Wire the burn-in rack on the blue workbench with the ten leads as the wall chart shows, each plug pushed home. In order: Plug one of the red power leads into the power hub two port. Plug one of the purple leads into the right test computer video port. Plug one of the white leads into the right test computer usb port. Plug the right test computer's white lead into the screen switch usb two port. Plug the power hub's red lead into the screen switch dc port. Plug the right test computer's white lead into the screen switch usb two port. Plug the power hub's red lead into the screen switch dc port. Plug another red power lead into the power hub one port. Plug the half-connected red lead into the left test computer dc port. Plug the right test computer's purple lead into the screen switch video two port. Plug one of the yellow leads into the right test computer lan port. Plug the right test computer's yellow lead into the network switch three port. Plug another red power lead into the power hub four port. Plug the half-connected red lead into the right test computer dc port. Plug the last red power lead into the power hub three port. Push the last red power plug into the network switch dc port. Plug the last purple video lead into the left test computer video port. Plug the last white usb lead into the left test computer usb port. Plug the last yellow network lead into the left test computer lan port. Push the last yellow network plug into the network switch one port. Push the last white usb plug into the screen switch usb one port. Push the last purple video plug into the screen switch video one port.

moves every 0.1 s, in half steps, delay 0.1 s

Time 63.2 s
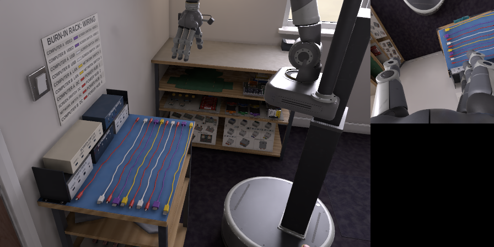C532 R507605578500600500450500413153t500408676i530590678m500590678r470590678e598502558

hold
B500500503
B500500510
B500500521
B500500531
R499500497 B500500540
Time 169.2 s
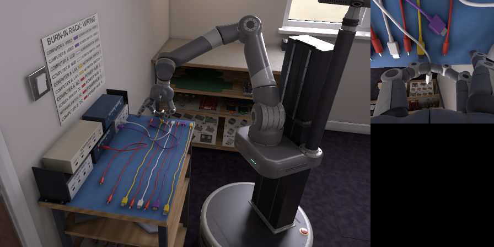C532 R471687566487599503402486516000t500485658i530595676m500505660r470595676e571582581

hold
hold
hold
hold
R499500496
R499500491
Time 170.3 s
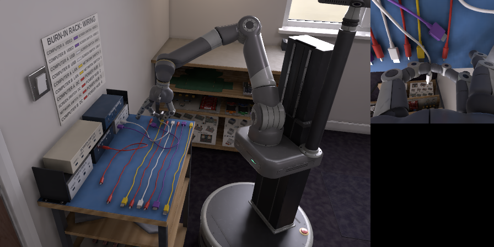C532 R471687565486599503402486516000t500485658i530596676m500505660r470596676e570583581

Rt500501499i500512494m500500499r500512494
Rt500498500i500518489m500507500r500519489
Rt500496500i500519487m500512500r500517489
Rt500495500i500515488r500515489
Ri500510492r500510492
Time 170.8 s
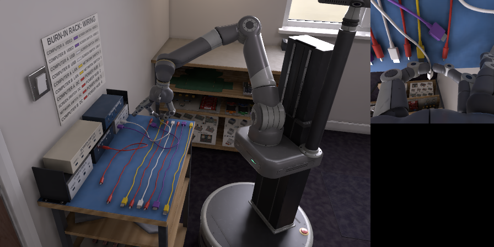C532 R471687565486599503402486516011t500482658i530621660m500516660r470621660e570583581

Rt500496500
hold
R500496500t500498501
R500480500
R503462505499500497500t500500501
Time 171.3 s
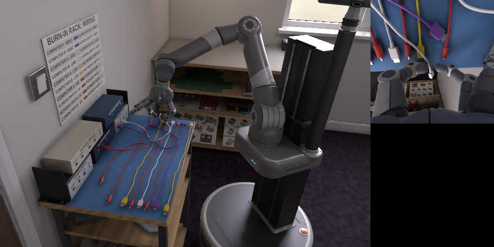C532 R471685565486599503402486516015t500479658i530625657m500517660r470624657e571582581

R507456523497500491500t500501500
R511458542497500482500
R511468542497502482500
R509478530497500484500t500501500
R507490517499500491500
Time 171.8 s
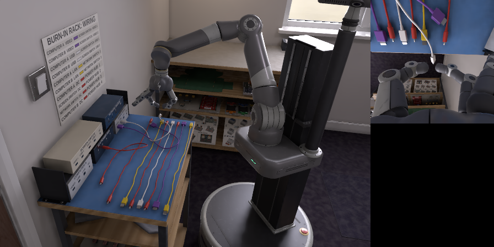C532 R474675573499600500401499516014t500480658i530625657m500517660r470624657e570581579

hold
R500500500
hold
R500500500m500501500
Rt500492508m500509507
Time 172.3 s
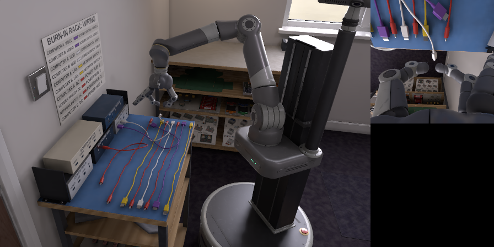C532 R474675574500600500401500517014t500480658i530625657m500517660r470624657e570581579

Rt500472519m500531519
Rt500445520m500550519
Rt500439511m500556510
Rt500457502m500538501
Rt500474495m500524496
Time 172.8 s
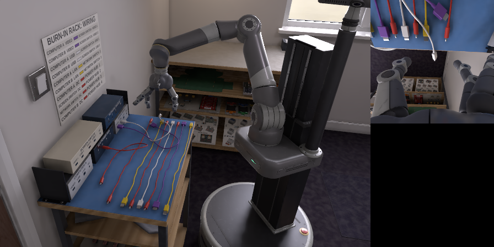C532 R474675574500600500401500517137t500419680i530625657m500579681r470624657e570581579

Rm500511497
hold
Rt500501499m500497500
R500502500503500499500t500510499m500488500
R500502500504498499500t500511500m500488500
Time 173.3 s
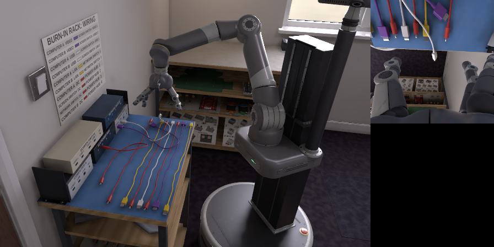C532 R474675574500600501401500517147t500413677i530625657m500584679r470624657e569581579

R499502497506498500500t500510499m500490499
R501502498508498503500t500508500m500489500
R499502496509498503500t500507500m500489500e502494494
R499502497510498501500t500506500m500488500
R499504497510496501500t500507500m500489500
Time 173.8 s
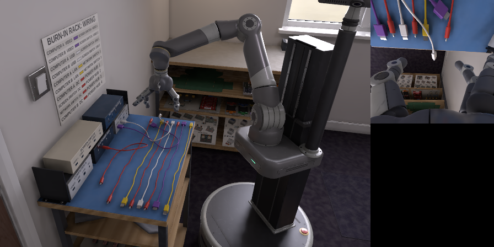C532 R474676573499600508401498514116t500426677i530625657m500565678r470624657e569579577

R499504496512496502500t500507499m500488500
R501504496514498503500t500508499m500488500
R499506496514498503500t500508500m500488500
R499504496514496503500t500509500m500488500
R499504496514496503500t500510500m500488500
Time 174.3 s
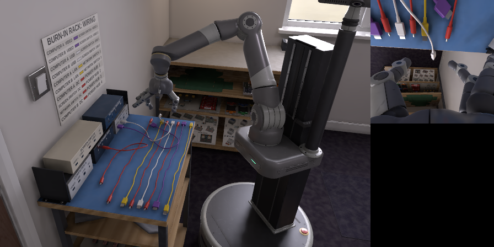C532 R474677573496598520401494511087t500437676i530625657m500547678r470624657e568576572

R499504496516496503500t500510500m500488500
R500506494516496503500t500510500m500488500
R499506496516498503500t500509500m500488500
R499506496514498503500t500511500m500488500
R499506496514498503500t500512500m500488500
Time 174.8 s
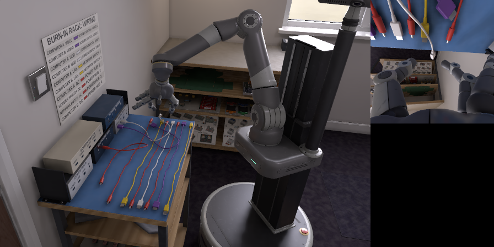C532 R473679572493593535401490507052t500453676i530625657m500528678r470624657e566573566

R501504496511498504500t500512500m500495500
R499504497511498504500t500512500m500495500
R501504498510498501500t500512500
R499504496510498501500t500513500
R501504498508498503500
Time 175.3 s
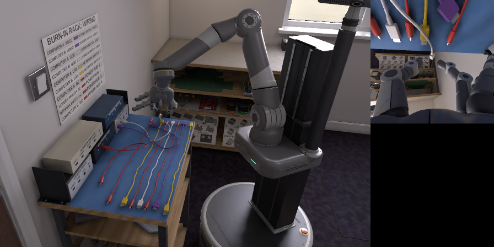C532 R473680571490589544401487504030t500468676i530625657m500521678r470624657e564571561

R501502498506498502500t500508497i500498502m500486495r500499501
R501502498506500502500t500504500i500499500m500500499r500500499
R499502497506500502500t500507498i500499501m500493497r500499500
Rt500513496i500496503m500486494r500497503
Rt500500501i500503497m500502501r500504497
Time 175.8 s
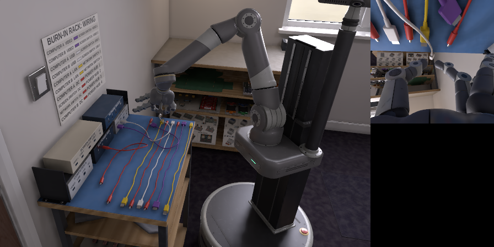C532 R473681571489587548401485503008t500480674i530621660m500511674r470619662e563570559

Rt500497502m500510504r500505496
Rr500504496
hold
hold
R497514501500502500500e489512513
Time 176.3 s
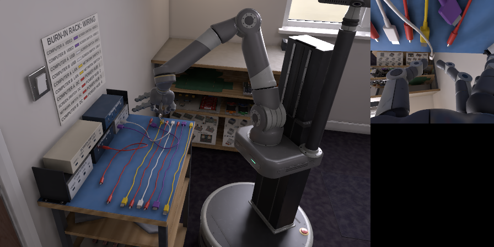C532 R473681571489587548401485503020t500477676i530625657m500520678r470624657e563570559

R496528501498506499500
R496532501496508499500
R496524499498506499500
R498514499
hold
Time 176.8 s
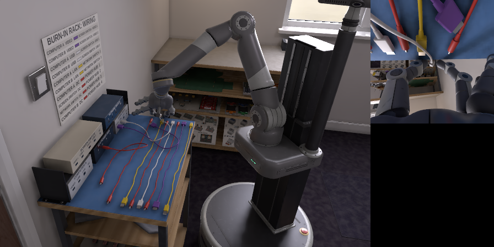C532 R472687571492588547401486508021t500477676i530625657m500521678r470624657e558574563

R501502498498500499500
hold
hold
hold
Rt500505500m500495500
hold
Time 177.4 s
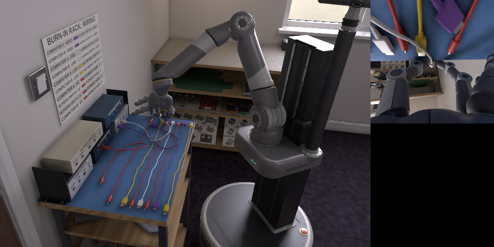C532 R472687571492588546401487508017t500478676i530625657m500519678r470624657e558574563

Rt500505500m500495500
Rt500506500m500494500
Rt500506500m500495500
Rt500506500m500494500
Rt500507497i500499501m500490496r500499501
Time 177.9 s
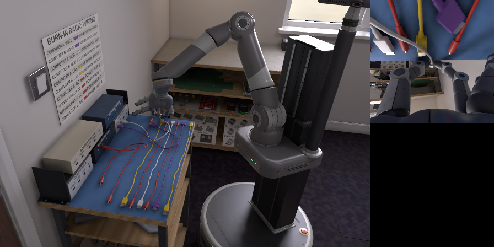C532 R472687571492588546401487508008t500483677i530625657m500514679r470624657e558574564

Rt500520490i500494505m500469483r500495505
Rt500533481i500493506m500453467r500493506
Rt500536478i500492506m500449462r500493506
Ri500492506m500449462r500492506
Ri500492506r500492506
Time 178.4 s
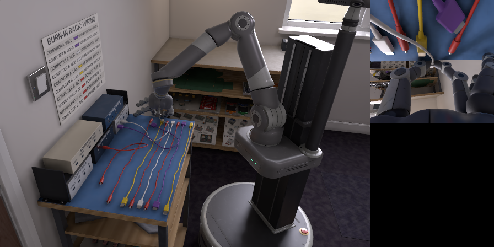C532 R472687571492588546401487508003t500486675i530616664m500512678r470617664e558574564

Rt500534480i500492505r500492506
Ri500492505r500492505
Ri500492505r500493505
Ri500514489r500515488
Ri500520485r500516488
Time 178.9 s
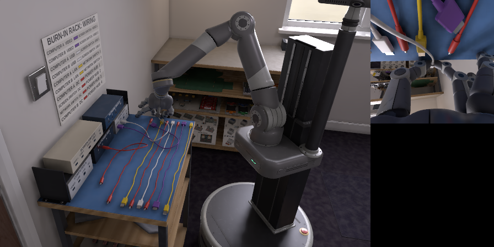C532 R472687571492588546401486508003t500486675i530614665m500512678r470615666e558574563

Ri500519484r500510492
Ri500512489m500448461r500508493
Ri500503498r500507494
Ri500499501
Ri500496504
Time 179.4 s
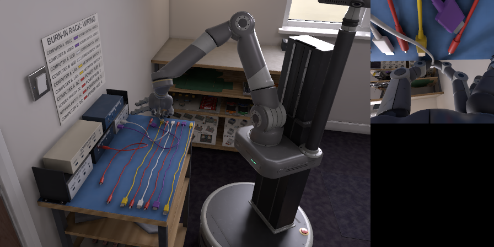C532 R472687571492588546401487508003t500486675i530629653m500512678r470625657e558574564

hold
hold
hold
R497476495
R498450493499500497500
R500426487499498496500e525478477
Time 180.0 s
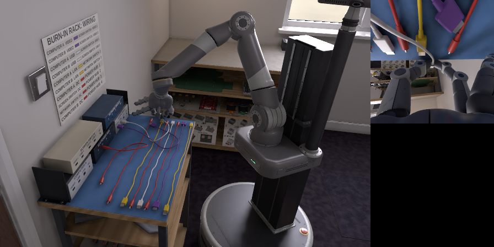C532 R472684571492588546401487508003t500486675i530623658m500512678r470626655e560572561

R496418480499494496500e528478473
R492428449499480496500
R490442415501464498500
R488456395500454500500e527478463
R487464388500452500500e521484473
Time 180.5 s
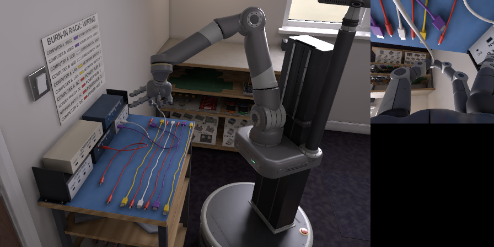C532 R470665556485589544401490488003t500486675i530623658m500512678r470626655e568566551

R485470386499450502500e516490482
R485472381499448502500e511494491
R486472384499448502500e503500499
R483474385499448502500e494504504
R484476383499448502500e484506510
